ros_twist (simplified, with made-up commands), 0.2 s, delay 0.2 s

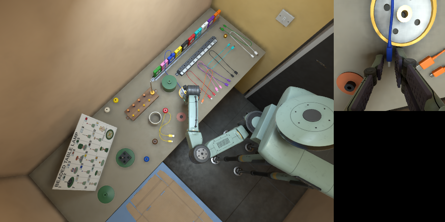R 613 -5 28, 0 0 -100, -57 -82 0, 20. Base. Camera 564 418 1440, 10 -21 -97, -87 -49 1

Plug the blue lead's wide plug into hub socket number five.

twist: {linear: {x: 0.000, y: 0.000, z: 0.000}, angular: {x: 0.00, y: 0.00, z: 0.00}}
gripper: {position: 0.020}
cmd_vel: {linear: {x: 0.000, y: 0.000}, angular: {z: 0.00}}
